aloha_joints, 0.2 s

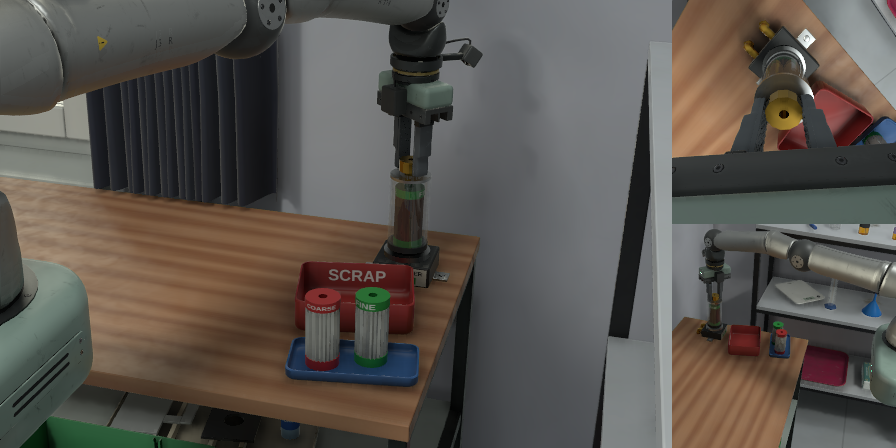R joints 17 83 -8 20 8 77 21, 742 -237 871, 0 0 -100, -66 -75 0, 31. Torso joints 580. Base. Camera -535 -497 1336, 88 25 -40, 28 -96 2
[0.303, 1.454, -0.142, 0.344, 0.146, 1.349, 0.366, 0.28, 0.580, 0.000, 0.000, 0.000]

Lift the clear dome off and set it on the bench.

[0.309, 1.449, -0.099, 0.348, 0.100, 1.349, -0.111, 0.00, 0.580, 0.000, 0.000, 0.000]
